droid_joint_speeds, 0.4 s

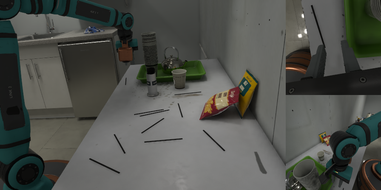R joints -74 5 104 8 62 135, 217 652 118, -8 18 -98, 90 45 1, 28. Camera 857 -414 431, -44 81 -38, 89 44 -11

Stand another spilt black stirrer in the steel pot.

[-0.36, 0.40, -0.38, -0.44, 0.56, 0.49, 0.74]
